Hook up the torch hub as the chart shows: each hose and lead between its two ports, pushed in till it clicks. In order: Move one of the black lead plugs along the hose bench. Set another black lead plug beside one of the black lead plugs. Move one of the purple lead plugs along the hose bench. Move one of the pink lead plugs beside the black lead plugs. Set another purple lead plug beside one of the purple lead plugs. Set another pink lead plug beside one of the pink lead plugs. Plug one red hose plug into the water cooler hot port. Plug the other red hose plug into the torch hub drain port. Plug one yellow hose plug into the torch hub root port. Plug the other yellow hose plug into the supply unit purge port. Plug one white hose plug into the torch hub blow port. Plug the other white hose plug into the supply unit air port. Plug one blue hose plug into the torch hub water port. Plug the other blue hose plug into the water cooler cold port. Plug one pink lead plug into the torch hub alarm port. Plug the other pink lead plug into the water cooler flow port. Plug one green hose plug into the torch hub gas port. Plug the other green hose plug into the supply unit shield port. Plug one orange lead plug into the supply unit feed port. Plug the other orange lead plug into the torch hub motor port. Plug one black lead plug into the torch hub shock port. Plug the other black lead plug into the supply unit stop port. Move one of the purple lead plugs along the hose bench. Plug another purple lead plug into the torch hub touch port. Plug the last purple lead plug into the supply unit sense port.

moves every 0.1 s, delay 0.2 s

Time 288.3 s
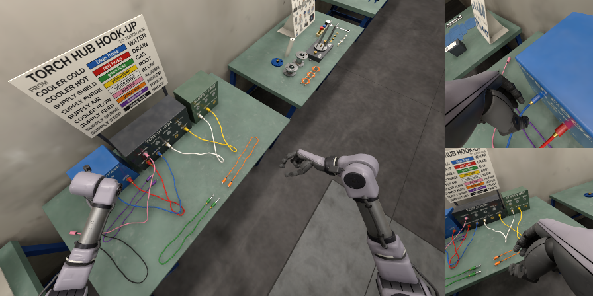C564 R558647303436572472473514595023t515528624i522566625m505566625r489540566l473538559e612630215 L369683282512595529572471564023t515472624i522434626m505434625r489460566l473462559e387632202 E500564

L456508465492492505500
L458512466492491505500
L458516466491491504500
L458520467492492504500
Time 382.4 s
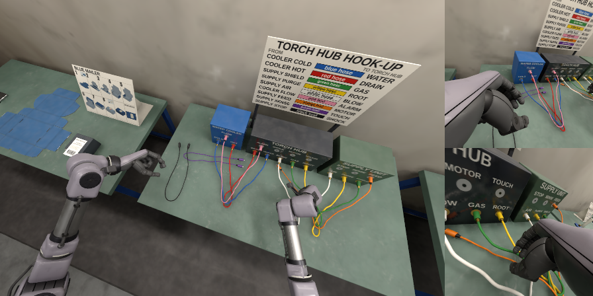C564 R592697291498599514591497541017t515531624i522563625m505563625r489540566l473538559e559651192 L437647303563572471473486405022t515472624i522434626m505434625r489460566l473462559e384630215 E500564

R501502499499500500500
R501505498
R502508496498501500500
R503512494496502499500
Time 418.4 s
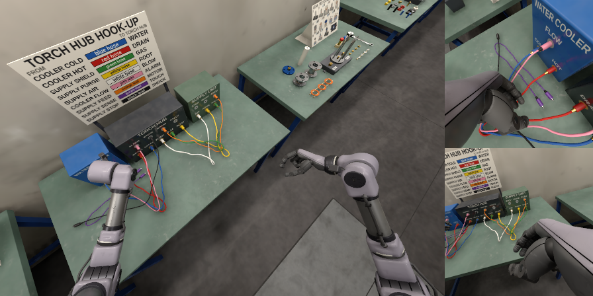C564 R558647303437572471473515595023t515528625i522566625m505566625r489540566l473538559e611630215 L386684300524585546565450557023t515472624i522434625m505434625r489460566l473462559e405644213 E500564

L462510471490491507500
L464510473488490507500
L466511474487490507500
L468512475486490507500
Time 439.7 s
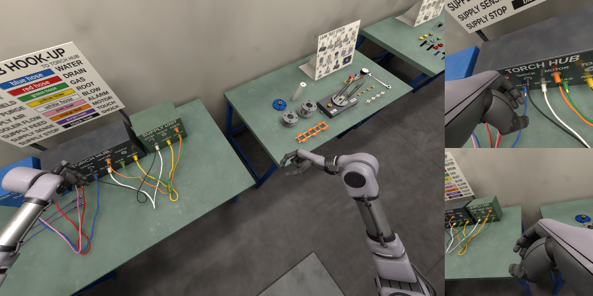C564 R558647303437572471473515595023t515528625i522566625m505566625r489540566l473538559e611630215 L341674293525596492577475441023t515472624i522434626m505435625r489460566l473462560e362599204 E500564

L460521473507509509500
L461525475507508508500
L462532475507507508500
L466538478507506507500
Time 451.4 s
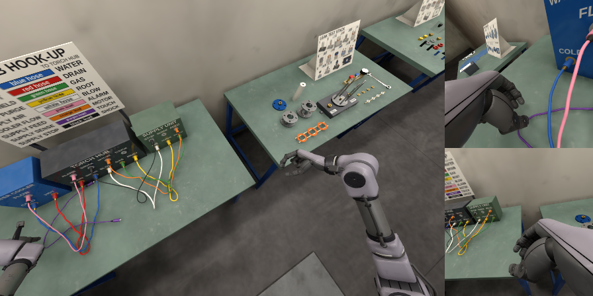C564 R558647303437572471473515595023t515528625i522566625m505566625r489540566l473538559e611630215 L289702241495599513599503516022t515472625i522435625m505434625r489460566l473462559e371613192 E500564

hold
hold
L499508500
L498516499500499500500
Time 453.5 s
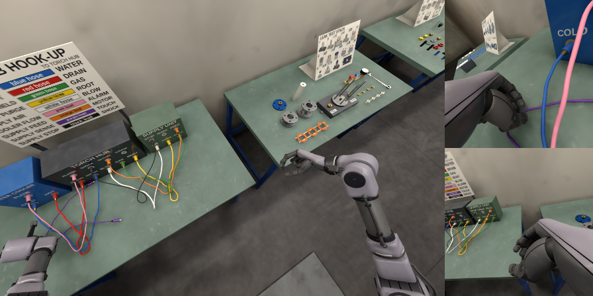C564 R558647303437572471473515595023t515528625i522566625m505566625r489540566l473538559e611630215 L289713241494599513598503517008t515465624i521441625m505442625r489460566l473462559e379625206 E500564

Lt500497500i500504500m500504500
Lt500497500i500504500m500504500
Lt500497500i500504500m500503501
Lt500496500i500504500m500503501
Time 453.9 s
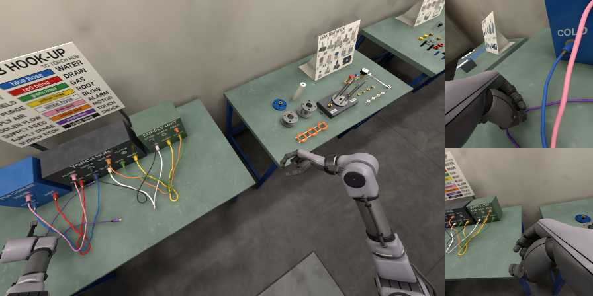C564 R558647303437572471473515595023t515528625i522566625m505566625r489540566l473538559e611630215 L289713241494599513598503517001t515462624i521446625m505446624r489460566l473462559e379625206 E500564

Li500504500m500503501
Lt500496500i500505499m500504500
Lt500494500m500505500
hold
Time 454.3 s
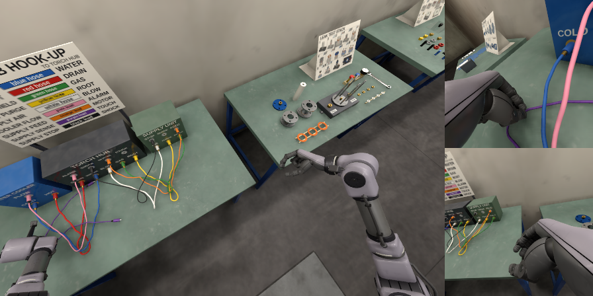C564 R558647303437572471473515595023t515528625i522566625m505566625r489540566l473538559e611630215 L288713241494599513598504517000t515460625i521449626m505450625r489460566l473462559e379625206 E500564

Lt500493499m500501500
Lt502483494i499509497m500507496r500500499l500500499
Lt504470486i499517493m500514492r500500497l500500497
L506503495501498500500t506460477i498522489m500519488
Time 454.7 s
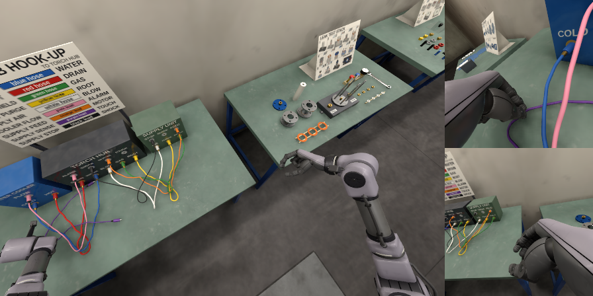C564 R558647303437572471473515595023t515528625i522566625m505566625r489540566l473538559e611630215 L288713241494599513598504517000t514458626i521449626m505451626r489460566l473462559e379625205 E500564

L510503489501496500500r500500497
L515503478500494500500m500519488r500500497l500500498
L520503470500492499500l500500498
L523503465500491499500r500500497l500500498
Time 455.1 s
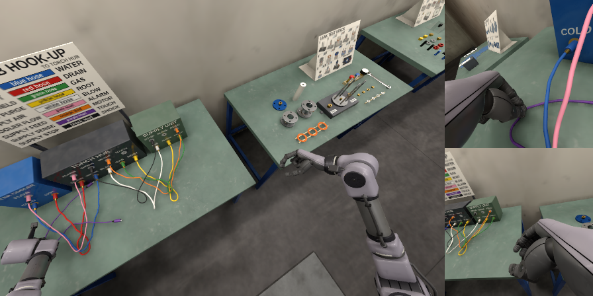C564 R558647303437572471473514595023t515528625i522566625m505566625r489540566l473538559e611630215 L292713235493599513597504523000t513457625i520452625m505452625r489460561l473462556e378623197 E500564

L524503464500490499500r500499497l500499498
L523503467500491499500l500499498
L521503471500492499500r500499498l500499498
L516503477500493499500r500499498l500499498
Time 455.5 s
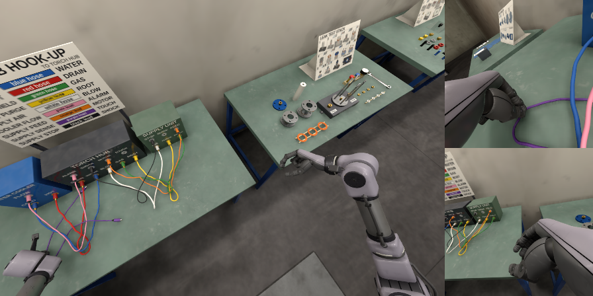C564 R558647303437572471473514595023t515528625i522566625m505566625r489540566l473538559e611630215 L300713224492599512594504534000t513457625i520452625m505452625r488459558l473461553e376616182 E500564

L511503484500495499500
L507503490r500499499l500499499
Lr500499499l500499499
hold
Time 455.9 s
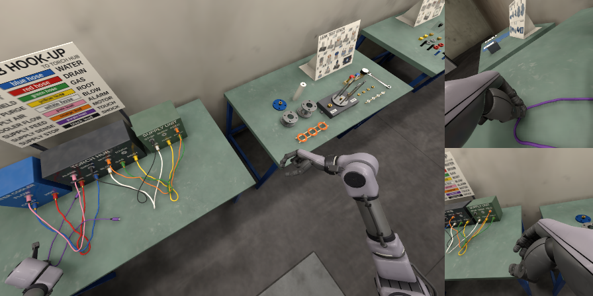C564 R558647303437572471473514595023t515528625i522566625m505566625r489540566l473538559e611630215 L304713217491599512591503541000t513457625i520452625m505452625r488458556l472460551e375612177 E500564

hold
L501501500500500500500
hold
L501501499
hold
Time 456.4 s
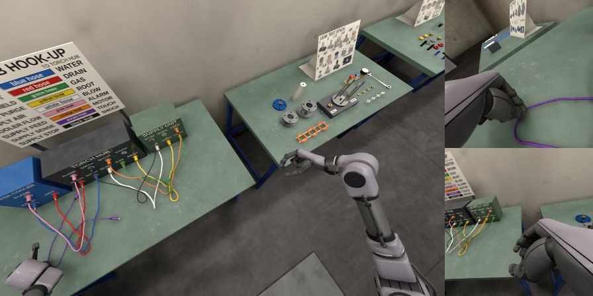C564 R558647303437572471473515595023t515528625i522566625m505566625r489540566l473538559e611630215 L304713217491599512591504540000t513457625i520452625m505452625r488457556l472460551e375612177 E500564

L500500500
hold
hold
hold
Lt507462478m500518488
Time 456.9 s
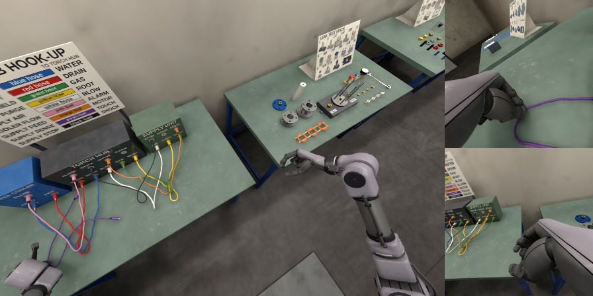C564 R558647303437572471473515595023t515528625i522566625m505566625r489540566l473538559e611630215 L304713217491599512591503541000t513457625i520452625m505452625r488457556l472460551e375612178 E500564

Lt505473486i499511494m500510492r500501502l500501502
Lt503496496i500495499m500494499r500501505l501502505
Lt502513500i501486501m500486501r500500507l500502505
Lt502517500i502484500m500483500r500500507l500501505
Lr500501505l500501505
Lm500495500r500502504
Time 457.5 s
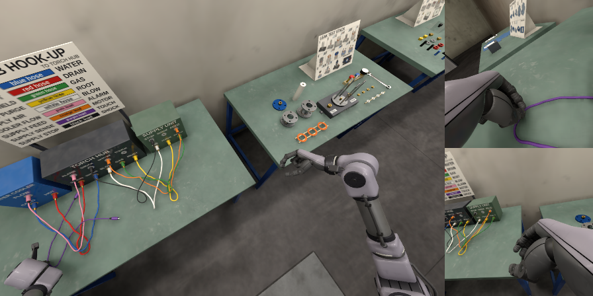C564 R558647303437572471473515595023t515528625i522566625m505566625r489540566l473538559e611630215 L304713217491599512591503541010t515465624i522440625m505440625r488458562l473462556e375612178 E500564

Lt499505500
hold
Lt499503501
Lt499502501
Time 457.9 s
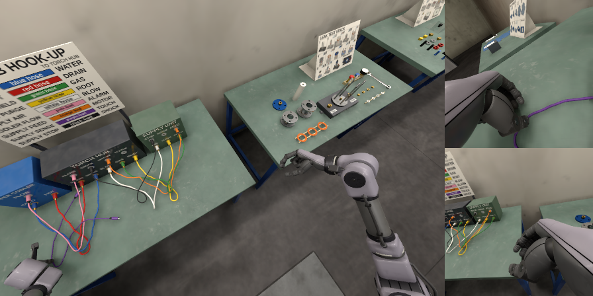C564 R558647303437572471473515595023t515528625i522566625m505566625r489540566l473538559e611630215 L304713217491599512591503541024t515473624i522434625m505434625r489460566l473463560e375612177 E500564

Lt500501501
L501498500t500500501
L501483502
L501467507
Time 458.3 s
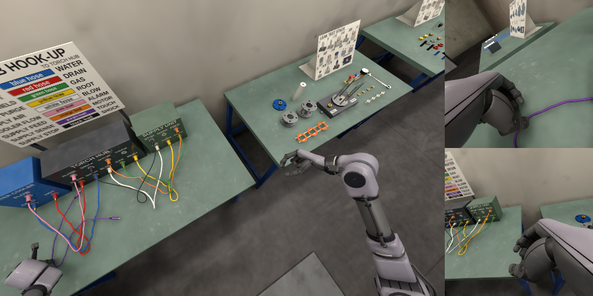C564 R558647303437572471473515595023t515528625i522566625m505566625r489540566l473538559e611630215 L305712217491599512591503541024t515474625i522434625m505435625r489460566l473463560e375611177 E500564

L502460524t500498500
L506463544499501500500t500498499
L511469557499504499500
L512474560499506499500
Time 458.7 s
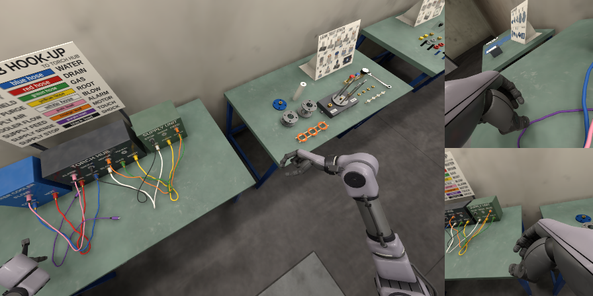C564 R558647303437572471473515595023t515528625i522566625m505566625r489540566l473538559e611630215 L306698226491599512592504540023t515472625i522434625m505435625r489460566l473463560e363592183 E500564

L512478557499509499500
L511480556499513499500
L508483552498515499500
L506487551498517499500
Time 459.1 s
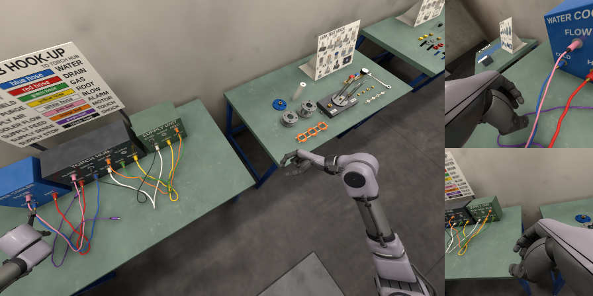C564 R558647303437572471473515595023t515528625i522566625m505566625r489540566l473538559e611630215 L311687253494599511597503525022t515472624i522434625m505435625r489460566l473463560e359587194 E500564

L503496548499518499500
L499506546499519500500
L494519541499519500500
L491529535499519500500
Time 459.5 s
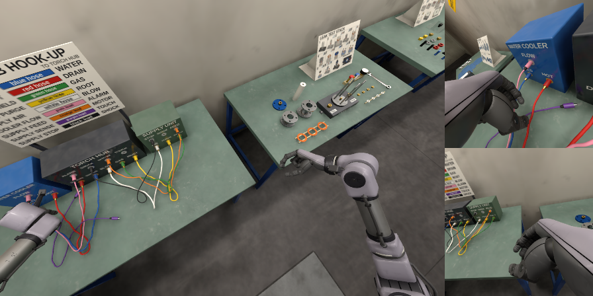C564 R558647303437572471473515595023t515528625i522566625m505566625r489540566l473538559e611630215 L312686271498600509600502502022t515472624i522434625m505435625r489460566l473463560e366606196 E500564

L491535528499516500500
L491536521500513501500
L493529514500509501500
L495520508500505501500
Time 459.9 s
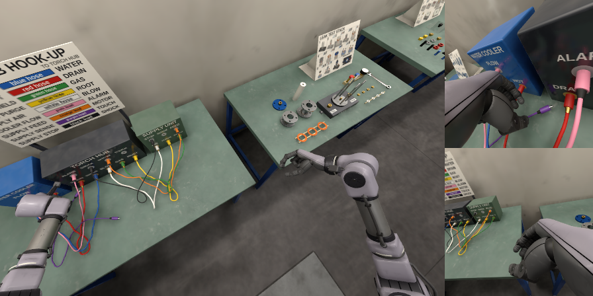C564 R558647303437572471473515595023t515528625i522566625m505566625r489540566l473538559e611630215 L308699284501600507598501478022t515472624i522434625m505435625r489460566l473463560e379625212 E500564

L497510503500502501500
hold
L499501499500500501500
hold
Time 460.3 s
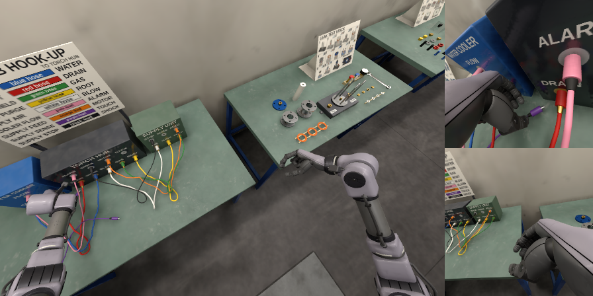C564 R558647303437572471473515595023t515528625i522566625m505566625r489540566l473538559e611630215 L307704286501600507596501473022t515472624i522434625m505435625r489460566l473463560e382628219 E500564

hold
hold
hold
L500505497501498500500
L499511495503496500500
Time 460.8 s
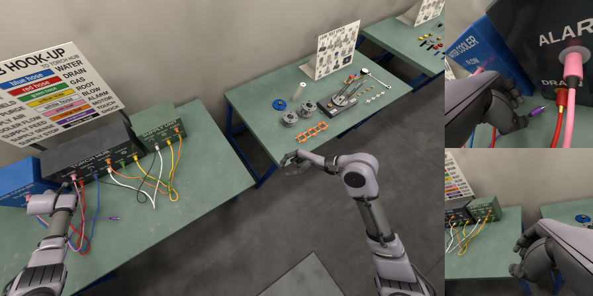C564 R558647303437572471473515595023t515528625i522566625m505566625r489540566l473538559e611630215 L307704286500600507596502473022t515472624i522434625m505435625r489460566l473463560e382628219 E500564

L499515492504494500500
L498515490505493500500
L498514492504494500500
L499514494
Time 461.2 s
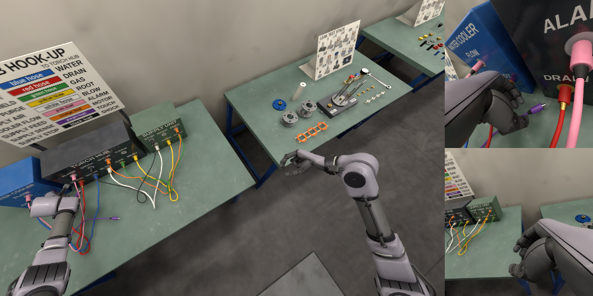C564 R558647303437572471473515595023t515528625i522566625m505566625r489540566l473538559e611630215 L307709284500599512598503480022t515472624i522434625m505435625r489460566l473463560e385630220 E500564

L500512499500498499500m500496500
L501511504m500494501
L502510507m500493501
L500504509500500497500m500492501
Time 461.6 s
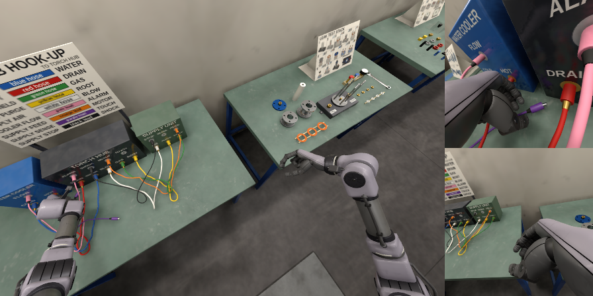C564 R558647303437572471473515595023t515528625i522566625m505566625r489540566l473538559e611630215 L306711285496599515598507484020t515472624i522434625m505440624r489460566l473463560e387631224 E500564

L501502510m500494501
L502502513
L501502512t504500501m500493502
L501502506t504501501
